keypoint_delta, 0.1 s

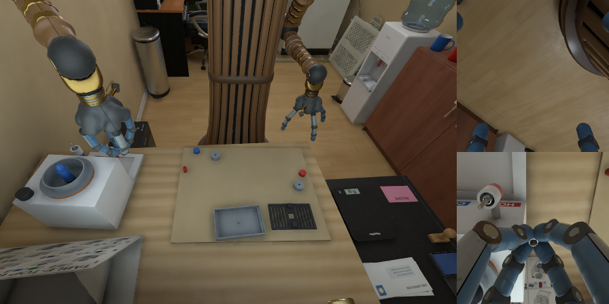R -317 506 439, 0 100 0, 70 0 -71, 8, tips 0 -13 178, 14 0 179, 0 15 179, -14 0 179. L 422 741 841, 11 99 0, -97 10 -22, 195, tips 0 110 179, 110 0 179, 0 -110 179, -110 0 179. Base. Camera 1492, 3 76 65, 100 -4 0

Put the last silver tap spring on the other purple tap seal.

R448489510504500495493501506t500506497i491500495m500490495r509500495 L500500500 B500500500
